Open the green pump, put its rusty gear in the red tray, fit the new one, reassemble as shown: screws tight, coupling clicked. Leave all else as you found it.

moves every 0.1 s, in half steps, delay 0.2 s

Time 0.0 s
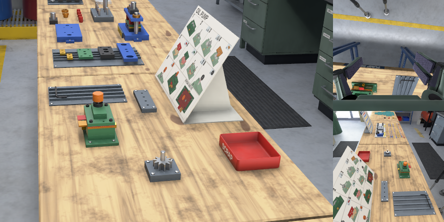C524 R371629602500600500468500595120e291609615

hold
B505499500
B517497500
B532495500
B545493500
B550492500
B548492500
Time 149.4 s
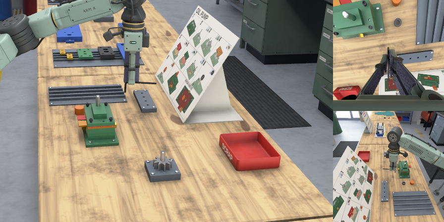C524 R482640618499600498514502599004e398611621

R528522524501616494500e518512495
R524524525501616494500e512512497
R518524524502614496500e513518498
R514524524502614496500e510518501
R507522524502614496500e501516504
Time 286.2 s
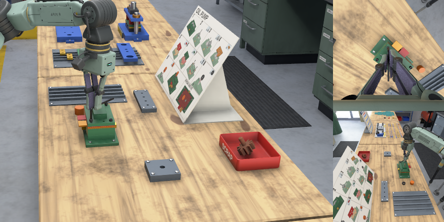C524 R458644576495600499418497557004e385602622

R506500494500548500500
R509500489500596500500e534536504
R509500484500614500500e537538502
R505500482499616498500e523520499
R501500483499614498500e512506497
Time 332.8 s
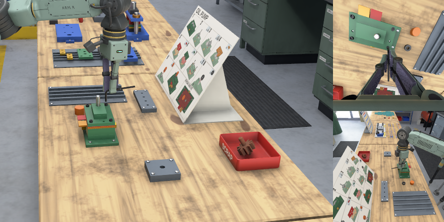C524 R466642605496600500436497576004e382600622

R483500504500386500500e477498506
R485500503500408500500e483502507
R491504501500438500500e491518511
R496510501500468500500e498520511
R498516501
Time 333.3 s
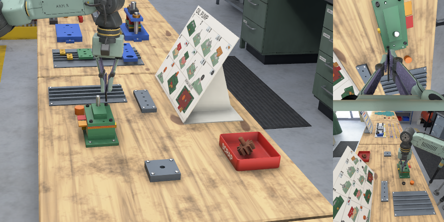C524 R462642606497600497400497494004e377600623

R499512498
R500506500
hold
hold
R507500500500546500500
R514500500500592500500e531526503
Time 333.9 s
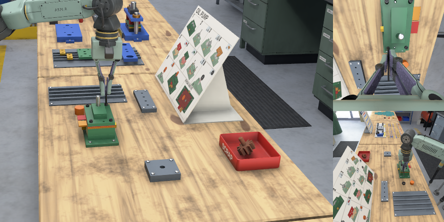C524 R462644606498600496402497480004e377604625

R517500496500606500500e534524501
R517500493500608500500e532526501
R513500491500608500500e527524501
R511500488499608498500e514500496
R507500486499606498500e507494496
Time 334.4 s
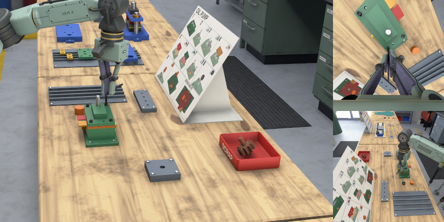C524 R465644606495600499415496553004e384609626

R506500484499610498500e506502498
R502500484500608500500e501494497
R499500484500608500500e500500500
R494500484500608500500e499512506
R493500486500608500500e491500504
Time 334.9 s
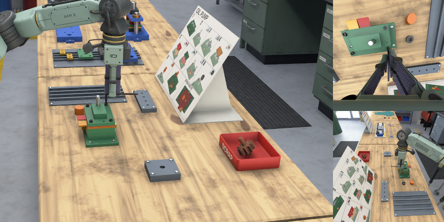C524 R467644602497600503502497600004e386609625

R489500488500608500500e487504506
R486500490498606501500e484502506
R484500494498610501500e483502507
R486498497500594500500e484502506
R498490501501514502500e493478493
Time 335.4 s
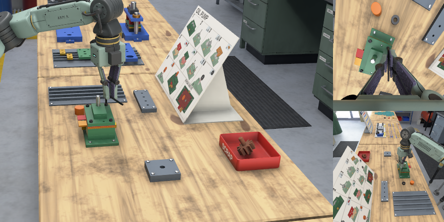C524 R464644598502600504591496540004e382611627

R511484502501430502500e504456481
R516486506501392502500e506450477
R514496510500386500500e503458479
R512500514502384499500e506478487
R508500516502382499500e508494494
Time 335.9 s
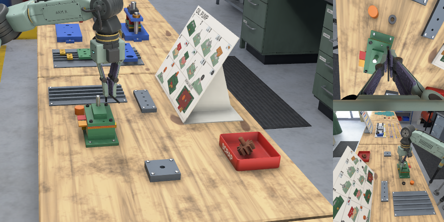C524 R465642599500600504575497566004e382602623

R505500518500380500500
R502500518499382498500e503502501
R497498517500384500500e496498501
R494500516500386500500e492502503
R490500514500384500500e488500503
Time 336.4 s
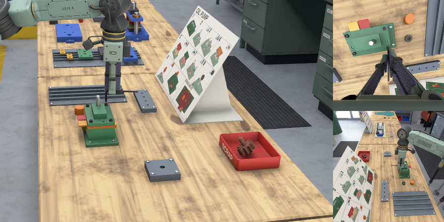C524 R467642603496600502473497596004e383600622

R487500513500382500500e483500504
R485500510500380500500e477498506
R483500504500386500500e476500507
R485500503500410500500e481504508
R490504499500438500500e491516511
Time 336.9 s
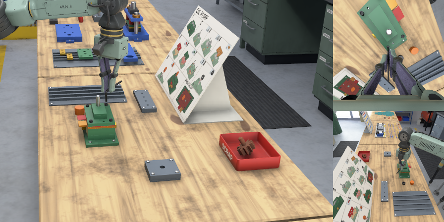C524 R464642606496600498405497530004e379600623

R496510501500468500500e498520511
R498516501
R500512500500498500500
hold
hold
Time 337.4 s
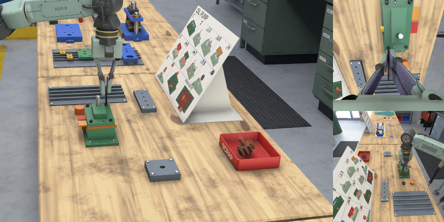C524 R462644606498600496402497480004e377604625

R507500500500546500500
R514500500500592500500e529528504
R517500496500610500500e533526502
R514500493500608500500e527524501
R513500491499608498500e524522501
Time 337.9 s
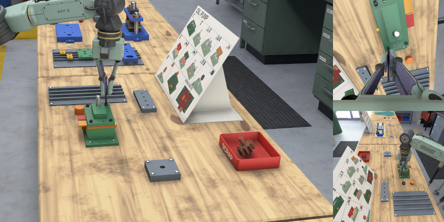C524 R464644606496600498403497525004e382608626

R511500488499608498500e512502497
R509500484500610500500e511496495
R506500484500608500500e506502498
R502500484500608500500e501494497
R499500484499610498500e498502501
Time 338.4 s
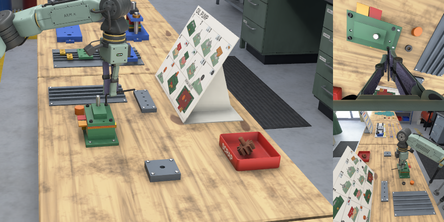C524 R467644603496600502471497596004e386610625

R494500484498608501500e498508504
R493500486498608501500e492500503
R489500488500608500500e489504505
R486500490500610500500e482498505
R486500493498606501500e483502507
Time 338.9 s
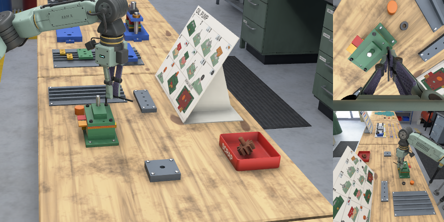C524 R466644599499600504559497581004e385610625

R485498496498594501500e484502506
R497492499501516502500e494482494
R509484503501432502500e503460483
R516486506501392502500e506452477
R516496509500384500500e503458479
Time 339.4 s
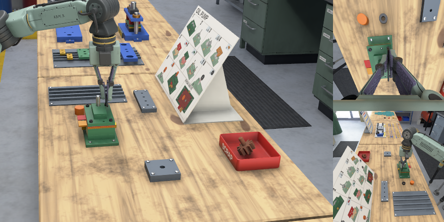C524 R464643598502600503596497528004e382606625

R512500514500382500500e504478488
R508498516500382500500e507494496
R505500518502384499500e502494496
R502500518502386499500e500502500
R497500517500384500500
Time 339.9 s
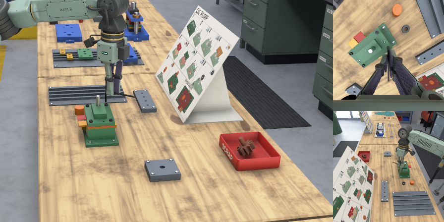C524 R467642601497600503528498596004e383601622

R494500516500380500500e493504504
R490500514500380500500
R487500513500382500500e484506508
R483500511500384500500e477500506
R483500507500386500500e473494503
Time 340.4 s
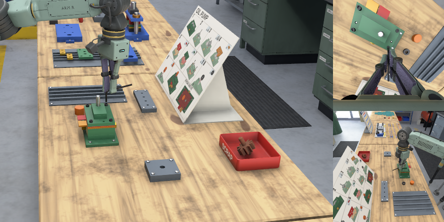C524 R466642605496600500427497568004e382600622

R487500502500412500500e482500505
R492504498500440500500e492516510
R496512501500468500500
R498516501
hold
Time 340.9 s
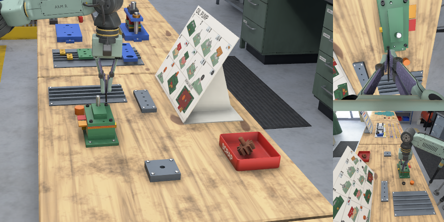C524 R462643606498600497402497482004e376602625

R500506500
R500502500
hold
R503502501500508500500
R507500500500548500500
R514500500500590500500
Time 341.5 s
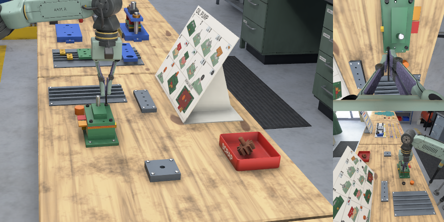C524 R462644606498600496402498481004e376603625

R517500496500610500500e534530504
R516500492500612500500e532524501
R514500488502612499500e526520499
R513500487499616498500e514500496
R509500484497616499500e509498496
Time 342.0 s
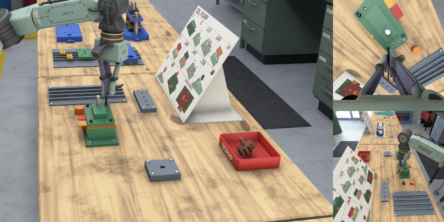C524 R465644606496600499416497555004e383609626

R505500482500614500500e505496497
R501500483500612500500e499496498
R496500483499614498500e501510504
R493500486497612499500e493504504
R491500487498612501500e491500504
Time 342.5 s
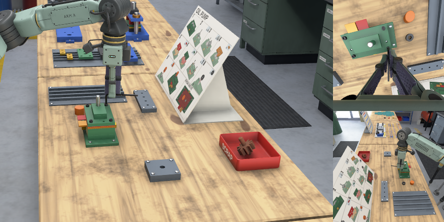C524 R467644601497600504510497599004e386609625

R488500489500612500500e486500504
R484500491500610500500e482498505
R487500494498598501500e487506506
R489500498499574503500e492506506
R494500499500532500500e493496500
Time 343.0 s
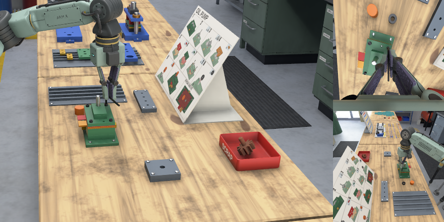C524 R464644598502600504595497530004e382611627

R502500499500490500500
R506492501501466502500
R508484502501452502500e504472488
R511486505500424500500e502464484
R513496508502398499500e501464483
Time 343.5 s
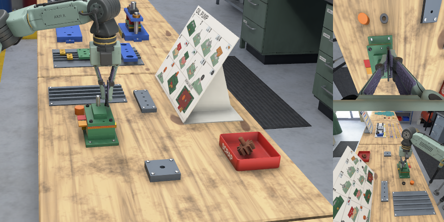C524 R464643598501600503597498525004e382607625

R515500512502384499500e501466483
R512500514499382498500e509488492
R507498517499382498500e505494497
R503500519500380500500e503498498
R499500517500382500500e500500500
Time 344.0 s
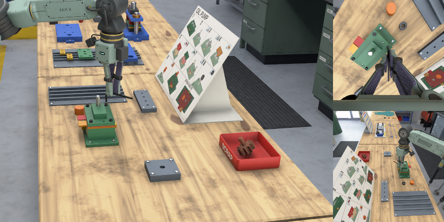C524 R467642600498600504543497590004e383601622

R496500515500388500500
R494502513500410500500e495504503
R496504508500440500500e498514508
R498510504500470500500
R500514500500492500500
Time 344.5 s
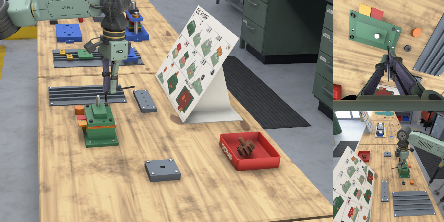C524 R466642605496600500440498580004e382602623

R500512500
hold
hold
R502500496502534499500
R506498491502568499500
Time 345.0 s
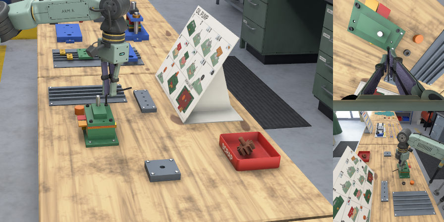C524 R466644605496600499434498575004e382603623

R505498489500576500500e516516502
R503498491500570500500e511514502
R502498489500566500500e509514503
R501498490500564500500e508514504
R501498490500566500500e505516504
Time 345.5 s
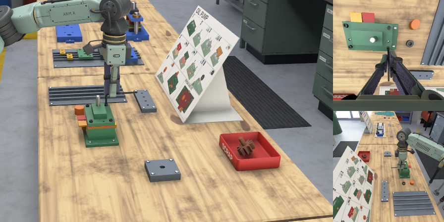C524 R467644603496600502479497598004e385607624

R498500489500568500500e505516504
R498500489500568500500e503516505
R496500491498566501500e497502502
R496498493498550501500e492488498
R497500495500536500500e492488498
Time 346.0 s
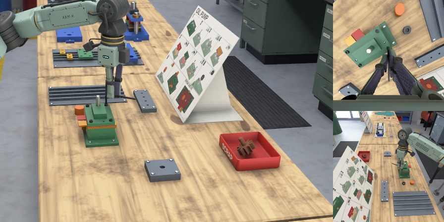C524 R467644600498600504537497593004e386610625

R498500497500528500500
R498500497500528500500
R498500497500526500500
R498500497500526500500
hold
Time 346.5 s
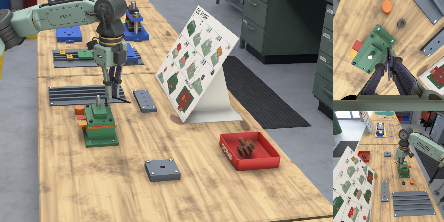C524 R466644599500600504564497577004e385609625

R499500498500510500500
hold
hold
R500500500500494500500
R501500502500478500500e499490496
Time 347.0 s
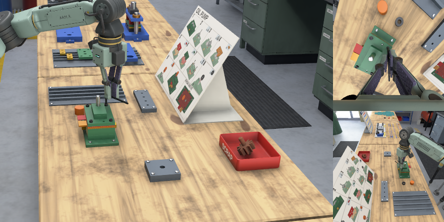C524 R466644599500600504570497571005e385610626

R503492505500466500500
R504480507500458500500
R501468509499460498500e492472491
R493464514498460494500
R472472540499438488500
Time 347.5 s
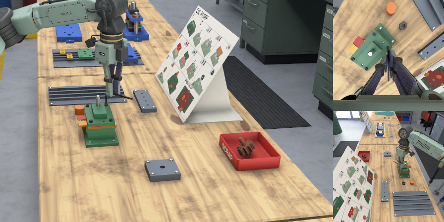C524 R466642600499600504549497587004e385607624

R451486567498414482500e407488516
R434498582494402480500e384494517
R431508584491404482500e381502512
R428516586488400482500e379508506
R426522583485402481500e383518501
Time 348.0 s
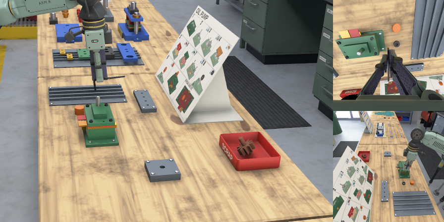C524 R452638617512599504470499595004e360603627

R421526584481402482500e391546505
R422530581479404483500e397556501
R423538575476404482500e399546488
R428540565476406482500e404534478
R441544549475414483500e417532476
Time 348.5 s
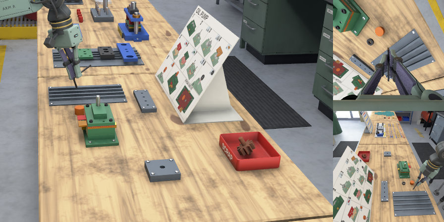C524 R433644637525597504411521541004e335611627

R463546527478432486500e441526479
R482542512487458492500
R492532503496484501500
R497520499498498511500
R497510499496502519500
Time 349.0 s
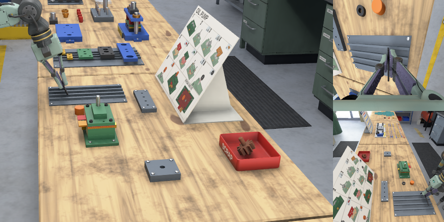C524 R422657646534594505408534478004e316620621

R494506499496502522500
R493508497497500524500
R492508498495500525500
R492510498495502525500
R492510498495502525500
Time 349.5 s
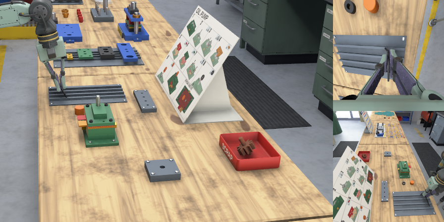C524 R420658646518598501404518477005e323615623

R492510498497500524500
R493510497e517484501
R492510498
R492508498
R494510499
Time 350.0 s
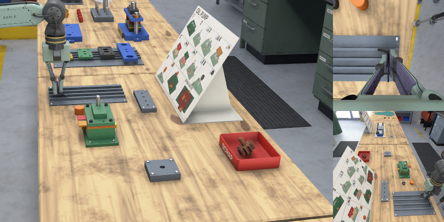C524 R418661645501600497403500477004e331611625

R496512498
R497514499
hold
R500506500
hold
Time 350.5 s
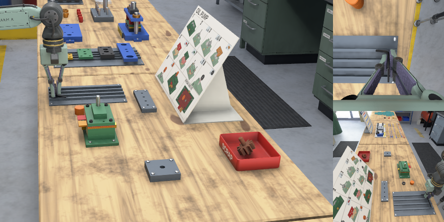C524 R417663645501600497403501477005e329612625

hold
R502502499498500501510
R502502499500500500509
hold
R498500501501500502500
